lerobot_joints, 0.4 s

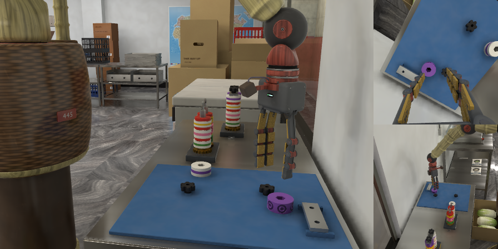R joints -9 53 29 57 0 41 -48, 738 109 101, -1 0 -100, -84 55 1, 63. Torso joints 490. Base. Camera 935 -570 361, -51 82 -25, 85 53 0
{"j1.pos": -8.6, "j2.pos": 53.1, "j3.pos": 28.6, "j4.pos": 57.0, "j5.pos": 0.3, "j6.pos": 41.2, "j7.pos": -48.3, "grip.pos": 48, "t1.pos": 490.4, "forward.pos": 0.0, "left.pos": 0.0, "turn_left.pos": 0.0}

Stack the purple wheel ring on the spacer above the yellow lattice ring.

{"j1.pos": -7.4, "j2.pos": 59.0, "j3.pos": 26.9, "j4.pos": 52.1, "j5.pos": -0.2, "j6.pos": 41.3, "j7.pos": -47.1, "grip.pos": 48, "t1.pos": 490.4, "forward.pos": 0.0, "left.pos": -0.1, "turn_left.pos": 0.0}
